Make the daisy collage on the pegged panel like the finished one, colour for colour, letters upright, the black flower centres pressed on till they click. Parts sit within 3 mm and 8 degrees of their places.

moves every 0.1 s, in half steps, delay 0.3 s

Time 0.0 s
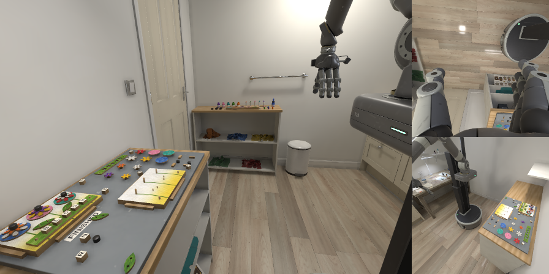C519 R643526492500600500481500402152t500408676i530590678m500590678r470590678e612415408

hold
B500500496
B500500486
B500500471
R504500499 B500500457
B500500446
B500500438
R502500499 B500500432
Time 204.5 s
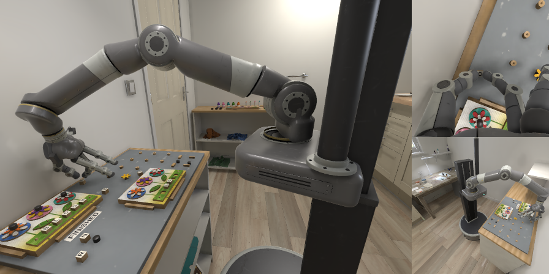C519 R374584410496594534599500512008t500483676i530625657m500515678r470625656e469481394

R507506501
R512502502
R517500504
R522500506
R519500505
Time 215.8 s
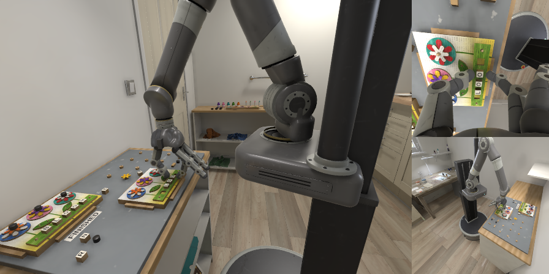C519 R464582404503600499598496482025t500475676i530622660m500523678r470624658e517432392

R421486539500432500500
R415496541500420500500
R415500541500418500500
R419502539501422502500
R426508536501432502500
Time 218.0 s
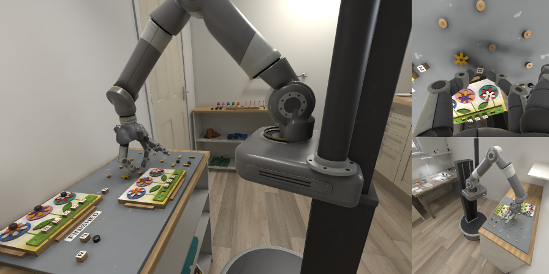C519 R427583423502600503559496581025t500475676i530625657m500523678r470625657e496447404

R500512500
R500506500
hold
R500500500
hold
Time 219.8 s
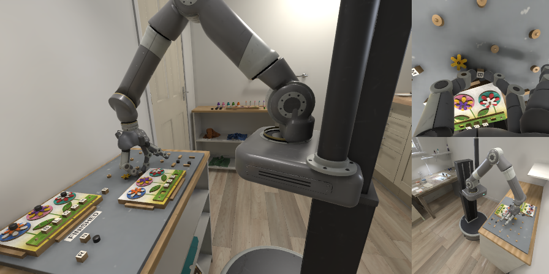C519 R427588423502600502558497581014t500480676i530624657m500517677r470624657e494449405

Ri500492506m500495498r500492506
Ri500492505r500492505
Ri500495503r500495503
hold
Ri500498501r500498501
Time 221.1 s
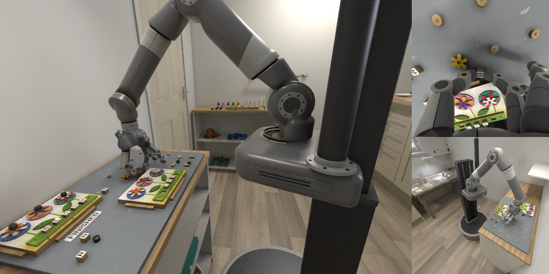C519 R427586423502600502558497581013t500480676i530605671m500516677r470606671e495448404

R552468443501422497500
R554486438501408497500
R550496439499406498500e541476504
R548500444499406498500
R548500449500406500500
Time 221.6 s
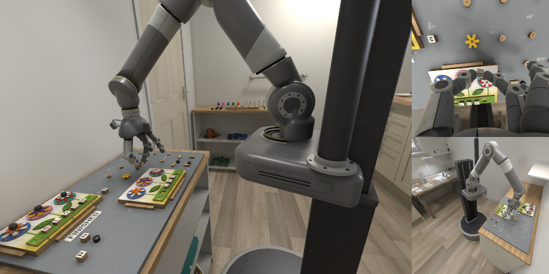C519 R434574415501600503527497596013t500480676i530605671m500516677r470606671e506439402

R547500447500408500500
R547500447499408498500
R550504444499408498500
R549508442499412498500
R545518448499426498500
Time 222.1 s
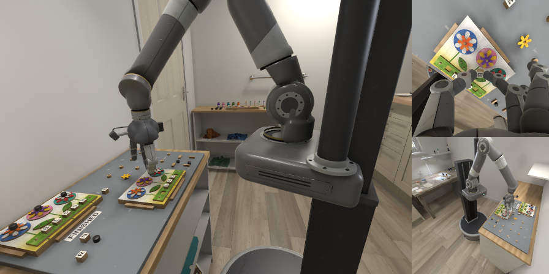C519 R447574399497600504441496581013t500480676i530605671m500516677r470606671e517433401

R536528458497446499500
R522530475497472499500
R509526490
R503516497
hold
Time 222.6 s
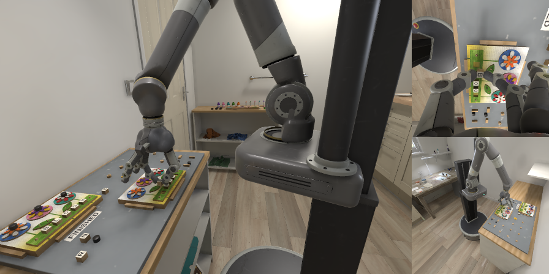C519 R459578384496600501402496519013t500480676i530605671m500516677r470606671e521431400

R501500502500500500500
hold
hold
hold
hold
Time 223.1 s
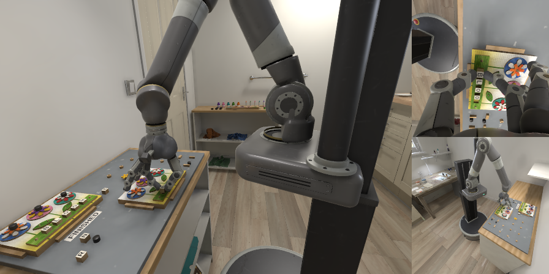C519 R460581383497600501401497516013t500480676i530605671m500516677r470606671e518433400

R499500498
R497502499
R497504499
R498504501
R500506500
R500508500
hold
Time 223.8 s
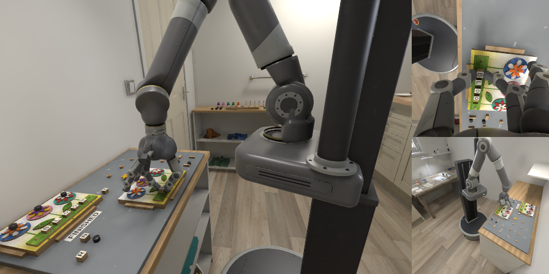C519 R459582383497600501401497516013t500480676i530605671m500516677r470606671e518433400

hold
hold
Rt500502499m500497499
Rt500499500m500499500
Rt500498500m500502500
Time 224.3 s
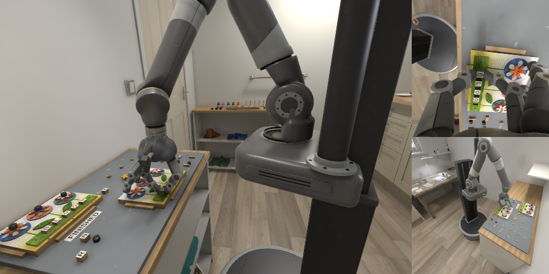C519 R459583383497600501401497516012t500480676i530605671m500516677r470606671e516433400

Rt500497500m500503500
hold
Ri500503498m500502500r500503498
Ri500511493m500502500r500511493
Ri500513491r500513491
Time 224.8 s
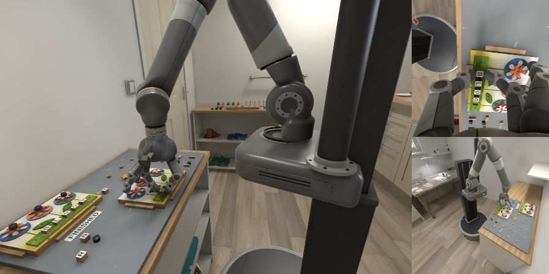C519 R459583383497600501401497516017t500478676i530605671m500518677r470606671e516433400

Ri500512491m500502500r500512491
Ri500509493r500509493
Ri500506495r500506495
Rt500499500i500504497
R500496500r500502499
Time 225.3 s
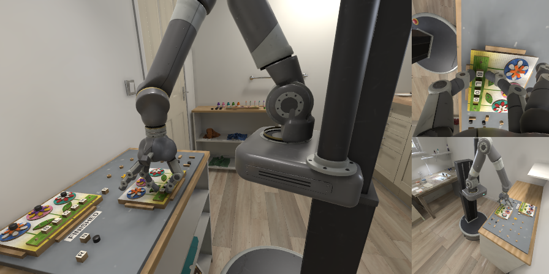C519 R459583383497600501401497516021t500477676i530619661m500521678r470619661e516433400

R500490500
R500482500
R500474500
R500478500r500501499
R502490499
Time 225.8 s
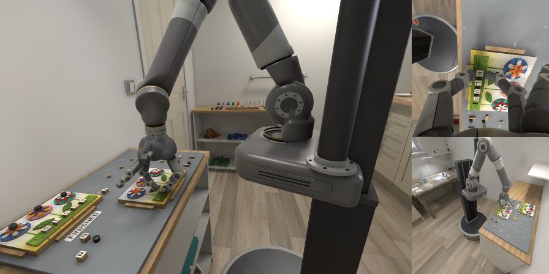C519 R459582383497600501401497516022t500476676i530625657m500521678r470625657e517433400

hold
hold
R485488505500492500500t500504500m500497500
R464478507500482500500t500505500m500496500
R438482512499462498500
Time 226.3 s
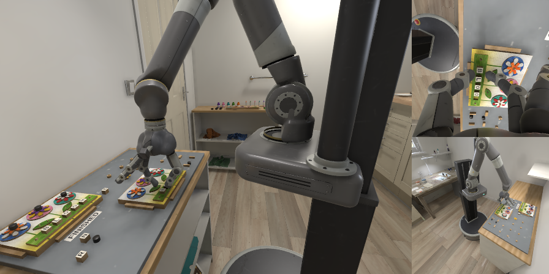C519 R459578383497600501401497516022t500476676i530625657m500521678r470623658e521431399

R415490515501440497500t500505500m500496500
R403496518501422497500t500501500m500499500
R401500519502412499500t500503499i500498502m500495499r500499501e433548553
R403500518500408500500t500501500i500500499m500498500r500501499e435552552
R404500520500410500500t500502499i500499500m500498499r500501499e439554541
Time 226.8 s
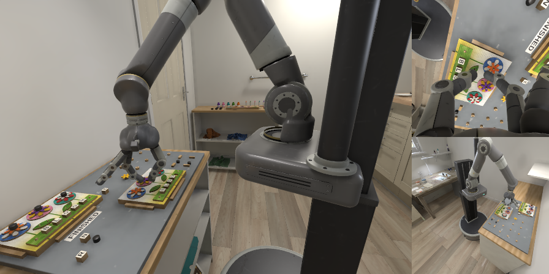C519 R444574386498600500402498479012t500482676i530625657m500517678r470623658e515435404

R405502517502414499500t500501501i500501498m500500501r500502498e440558533
R406506515503420501500t500501500i500503497m500498500r500501499
R419516515503436501500t500503499i500501499m500496499r500498502
R439524511501456502500t500499500i500505496m500500501r500503497
R463526505501476502500t500499501m500502501
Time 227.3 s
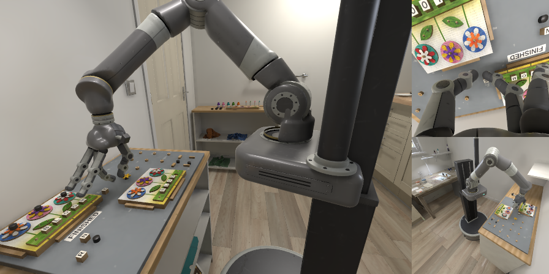C519 R417574391500600499451500413008t500483676i530619662m500514678r470622659e497450417

R482524503t500499501i500505496
R494516501i500504496r500504496
hold
Ri500502498
Rr500505496
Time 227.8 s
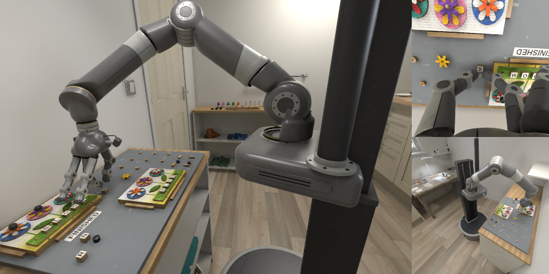C519 R405581394501600500478500403008t500483676i530623659m500514678r470622660e487462420

hold
Rr500503498
hold
hold
R501510502
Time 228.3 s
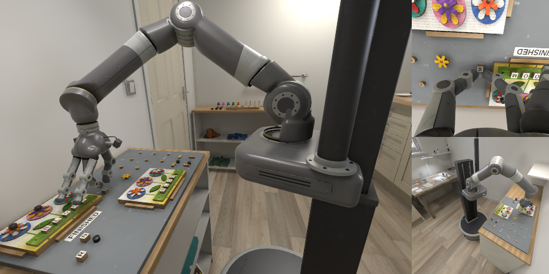C519 R405581394500600500477500403008t500483676i530625657m500515678r470625657e486462420

R501518502498498501500
R500520500
R500516500
R502514499
R501512502
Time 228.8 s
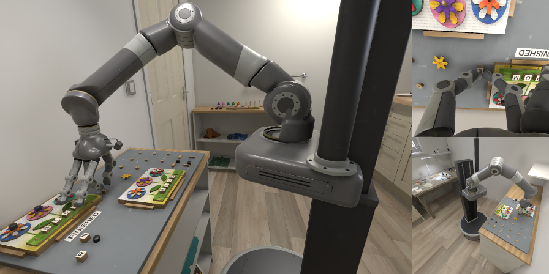C519 R405584394500600500478500402008t500483676i530625657m500515678r470624658e486463420

R502506504
R501500508
R504500514
R503502518
R503500518
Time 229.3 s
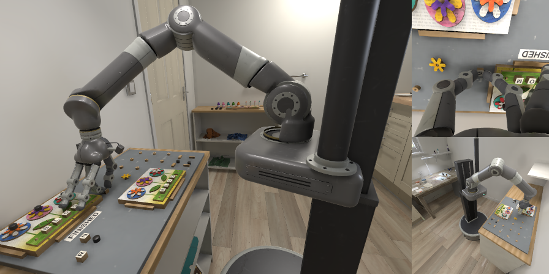C519 R406586394500600500478500402009t500483676i530625657m500515678r470624658e485464421

R503500518m500499500
R505500515
R502500510
R500500504t500500499
hold
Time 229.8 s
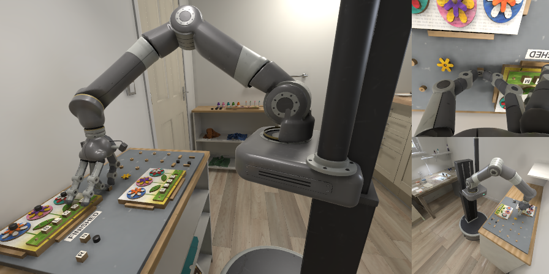C519 R406586399500600500478499402009t500483676i530625657m500515678r470624658e486464423

R500496500
R500488500
R500472500
R500460500t500500501
R500470500
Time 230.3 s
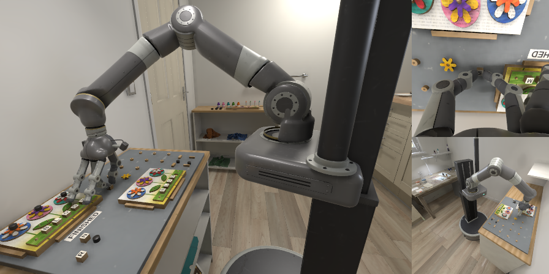C519 R407586400500600500478500402008t500483675i530625657m500514678r470624658e487463423

hold
R500500500
hold
hold
hold
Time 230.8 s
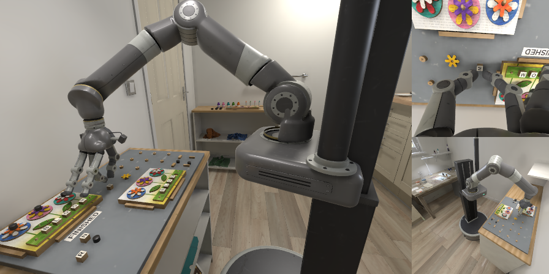C519 R407580400500600500478500402008t500483676i530625657m500514678r470624658e489460423

R501500502500536500500t500497500m500504500
R501500502500574500500t500492500m500509500
R500500500500586500500
R500502500500586500500e500494485
R500502500500584500500
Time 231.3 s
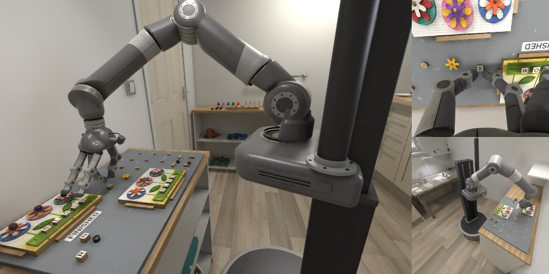C519 R407580400499600500460500408011t500482676i530625657m500516678r470624658e489460422

R501500502498584501500
R500500500499586503500
R502500499500586500500
R500500500500584500500
R500500500501586502500
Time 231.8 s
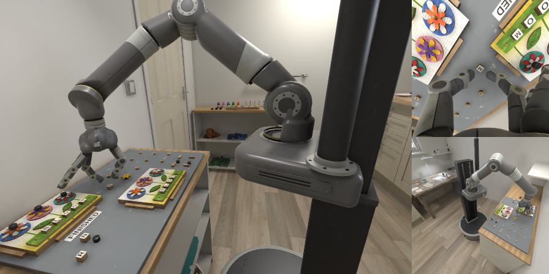C519 R407580400499600500406499467024t500475676i530625657m500523678r470624658e489458416

R502500499501586502500
R500500500501586502500
R500502500500584500500
R500502500500584500500
R500500500501584502500
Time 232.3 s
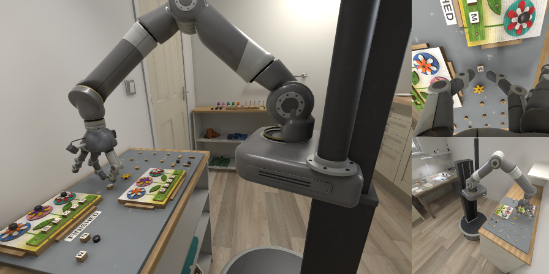C519 R407580400498600501412498547025t500475676i530625657m500523678r470624658e489455408

R500500500501586502500
R500500500502586499500
R498502501502582499500e494502476
R500506500501568502500
R503508501500550500500
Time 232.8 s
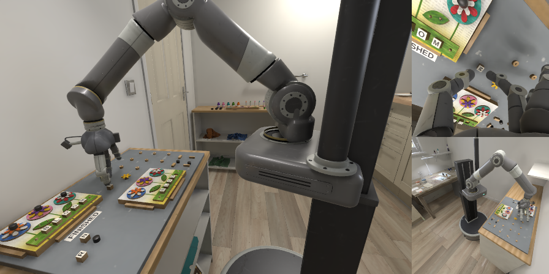C519 R407581400499600502475498597025t500475676i530625657m500523678r470624658e488454400

R502506499500526500500
hold
hold
hold
hold
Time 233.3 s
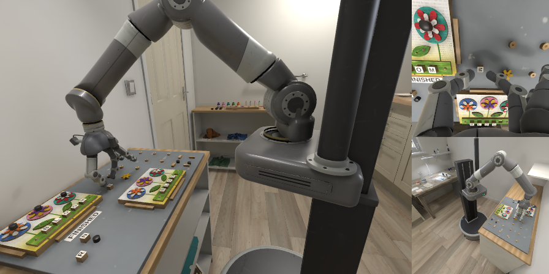C519 R407582400500600503522497597025t500475676i530625657m500523678r470624658e486455395

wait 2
R498508501502498499500
R496518502
R498524501
R500522500
R500518500
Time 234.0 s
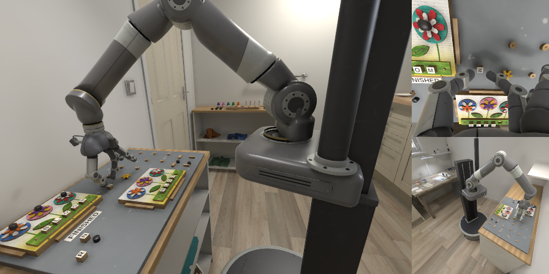C519 R407583400501600503521496598025t500475676i530625657m500523678r470624658e486455395

R500512500
R500506500
hold
hold
Rt500505500m500495500
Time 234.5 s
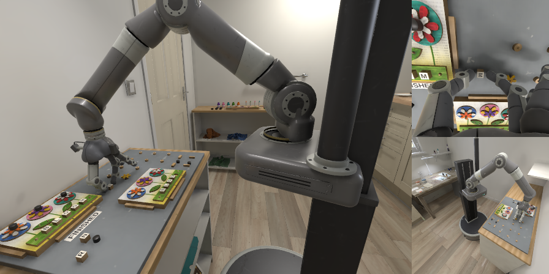C519 R406588400501600504521496598025t500475676i530625657m500523678r470624658e484458395

Rt500506500
Rt500506500m500495500
Rt500506500m500494500
Rm500494500
Rt500503499i500498502m500495498r500499500
Rt500504498i500493506m500494497r500496503
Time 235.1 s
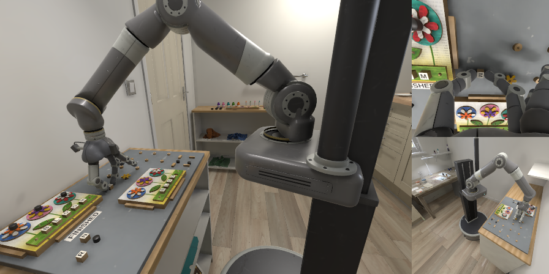C519 R406588400501600504521496598015t500480676i530625657m500519678r470624658e484458395

Ri500493506r500495504
Ri500492506r500497503
Ri500492506r500499501
Ri500492506
Ri500492505r500499501
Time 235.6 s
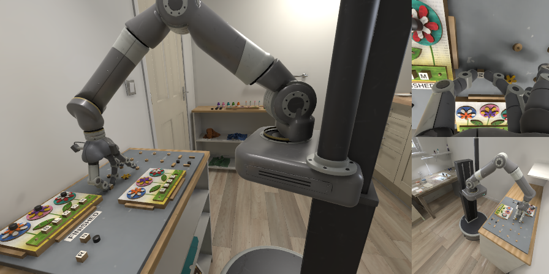C519 R406588400501600504521496598012t500482676i530620661m500517678r470616664e484458395

hold
hold
Ri500498501
hold
hold
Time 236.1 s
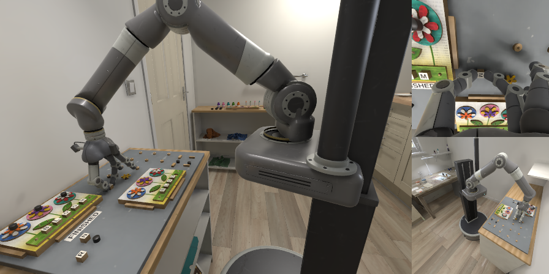C519 R406588400501600504521496598012t500482676i530606670m500517678r470614666e484458395

R500486500
R501470502
R505452502
R514442503500496500500
R547448508500474500500
R581462515501450497500
R599478518501430497500
